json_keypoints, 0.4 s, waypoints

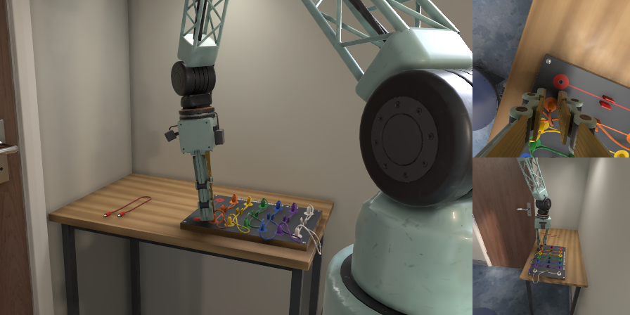R 518 -488 850, -14 3 -99, 25 -97 -6, 21. Base. Camera 85 531 1284, 32 -91 -25, -94 -34 3
{"arm": {"points": [535.0, -491.8, 969.2, 512.8, -468.9, 851.7, 523.1, -508.0, 849.2]}, "base": [0.0, 0.0, 0.000]}

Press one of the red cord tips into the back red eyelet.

{"arm": {"points": [587.8, -486.9, 1006.3, 563.7, -471.7, 888.0, 583.8, -506.9, 886.3]}}
